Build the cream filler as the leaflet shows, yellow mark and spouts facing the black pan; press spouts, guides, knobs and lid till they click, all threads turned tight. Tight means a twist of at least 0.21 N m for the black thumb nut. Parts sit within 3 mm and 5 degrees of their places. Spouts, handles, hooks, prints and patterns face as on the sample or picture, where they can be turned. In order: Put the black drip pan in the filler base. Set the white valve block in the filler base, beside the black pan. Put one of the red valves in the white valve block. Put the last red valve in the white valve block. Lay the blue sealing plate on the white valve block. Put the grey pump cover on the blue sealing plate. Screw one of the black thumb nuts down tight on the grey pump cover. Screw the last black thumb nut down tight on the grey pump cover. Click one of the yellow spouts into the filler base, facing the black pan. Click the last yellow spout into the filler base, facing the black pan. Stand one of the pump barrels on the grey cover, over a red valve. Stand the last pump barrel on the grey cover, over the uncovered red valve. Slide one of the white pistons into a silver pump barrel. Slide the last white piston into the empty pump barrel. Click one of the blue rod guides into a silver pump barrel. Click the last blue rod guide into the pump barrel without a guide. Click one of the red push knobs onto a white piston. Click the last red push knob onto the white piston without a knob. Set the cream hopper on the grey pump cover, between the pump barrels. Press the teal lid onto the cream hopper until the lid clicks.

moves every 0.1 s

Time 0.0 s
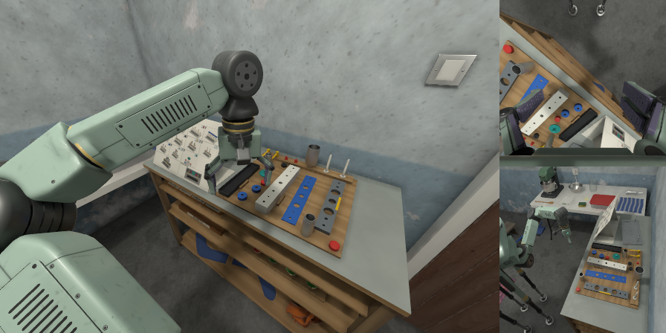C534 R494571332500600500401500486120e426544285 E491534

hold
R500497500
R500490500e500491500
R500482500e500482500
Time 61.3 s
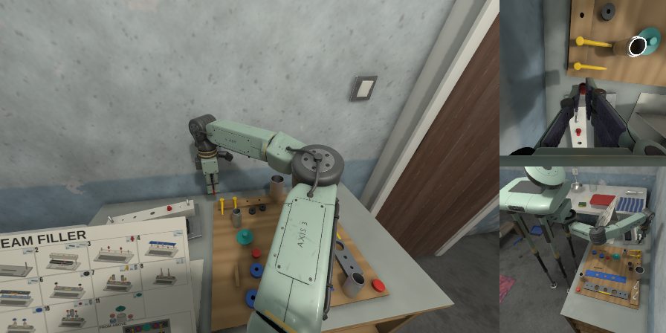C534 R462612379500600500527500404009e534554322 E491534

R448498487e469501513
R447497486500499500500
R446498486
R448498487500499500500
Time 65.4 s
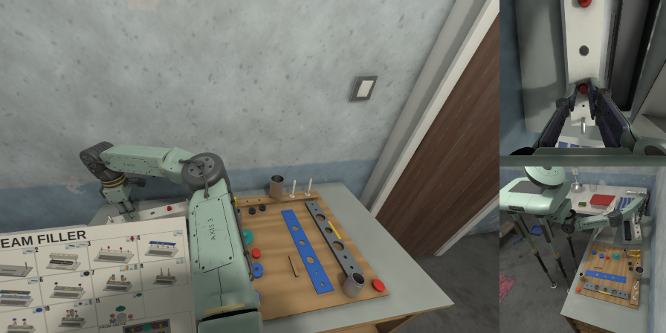C534 R390627361500600500531500405020e475563331 E491534

R502482499
R509474499
R515472499500500500540
R518480498499498500540
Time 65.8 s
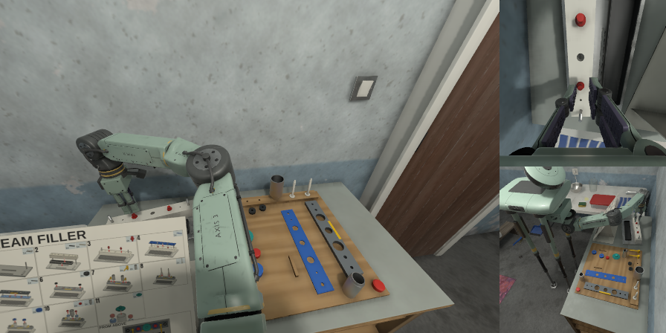C534 R395616361500600500532501405024e479558330 E491534

R517492498499496500540
R516499498500494500537
R517500498500492499500e518502503
R529500496500489499500
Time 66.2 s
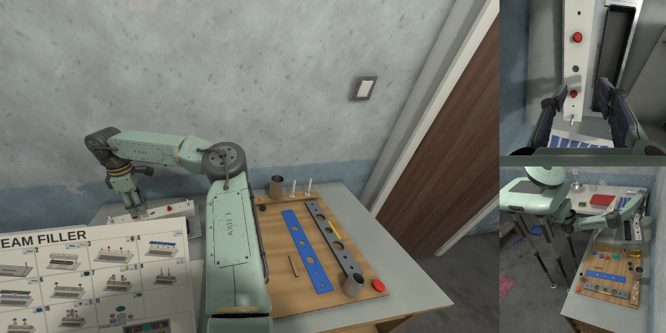C534 R402615360500600500542500409057e487557331 E491534

R543502495500487500500
R552502494499487500500
R553502493499487500500
R553502493499486500500
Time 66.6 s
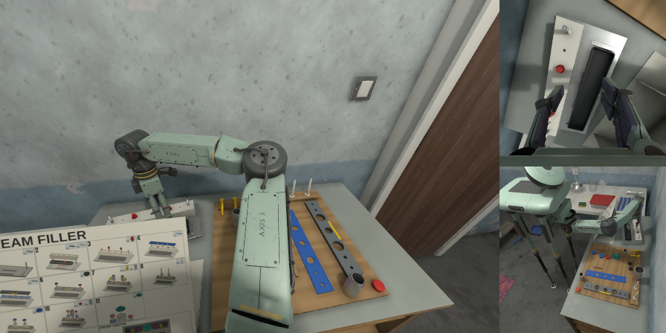C534 R425616357499600501559501419064e508556330 E491534

R554502493499485500500
R553502493499486499500
R555502493499486499500
R553502493499486500500
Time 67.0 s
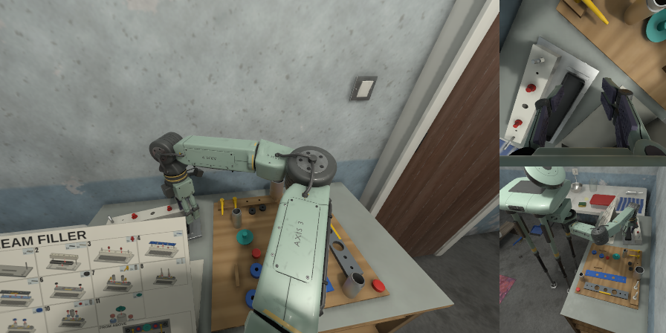C534 R448617353500600500575500434064e531556324 E491534

R553503494500486500500e546509479
R553502494500486499500
R555502493499486499500
R553502493499486499500
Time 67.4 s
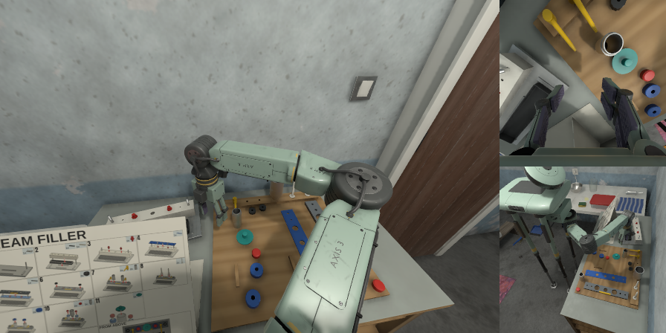C534 R472617350500600500588500452064e551559313 E491534

R554502493500486499500
R553502494500486500500
R553502493499486500500
R553502493499486499500e530514465
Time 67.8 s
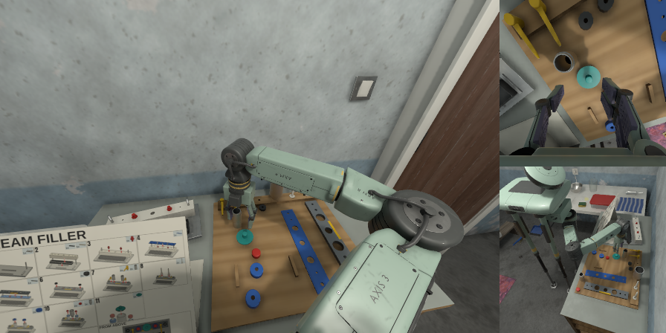C534 R495618347499600500596501472064e568563297 E491534

R553502494500486499500
R553502494500486499500
R553502493500486499500
R553502493499486499500
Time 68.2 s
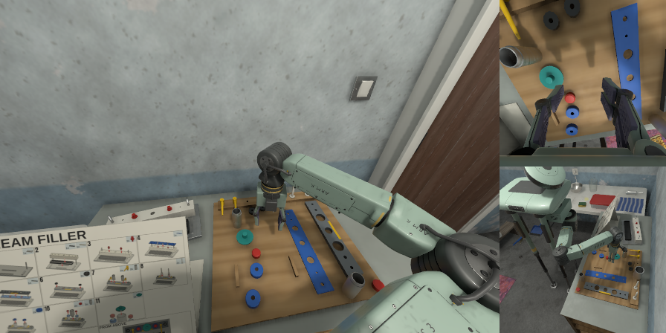C534 R516619345500600500599500490064e579569280 E491534

R551502494499486500500
R545502494500488500500
R536502495500490499500
R523501497500490499500e503496485
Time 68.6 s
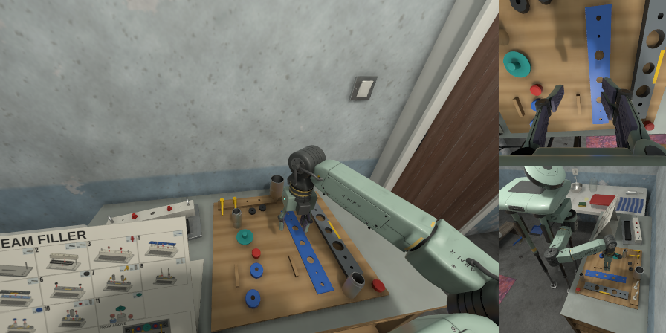C534 R537620342500600500599500510064e584573267 E491534

R513501499500490499500e501488489
R515504499500493499500e502492488
R521509497
R520519498
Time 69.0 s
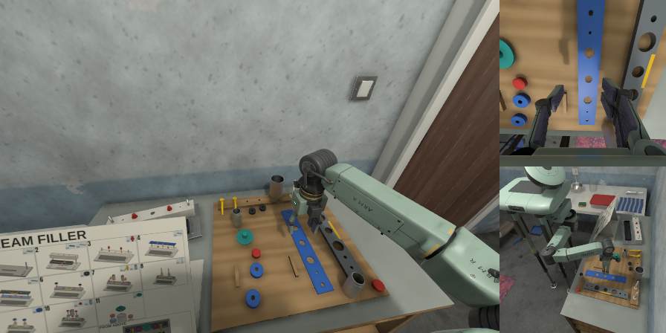C534 R544623341500600500598500519064e585571262 E491534

R514526498
R507523499500500500500
R502515500
R500507500
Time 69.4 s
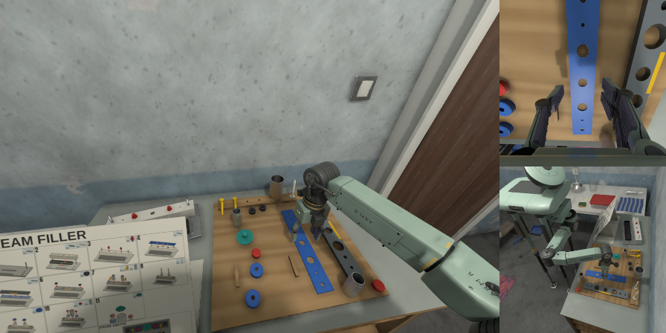C534 R547631340500600500598500519064e586576259 E491534

hold
hold
hold
R500504500
R500509500
